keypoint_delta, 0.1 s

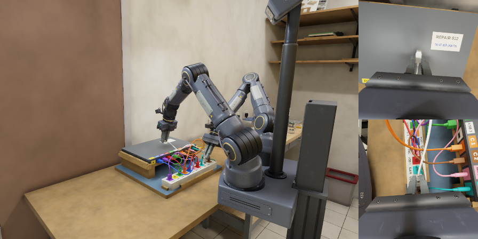R 156 450 1175, -40 81 -42, -73 0 69, 9. L -77 386 1249, -19 97 18, 69 0 72, 15. Base. Camera 543, 0 21 98, 100 -2 0

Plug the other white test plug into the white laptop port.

R500509500493499506506499494 L500500500490501489510501511 B500500500
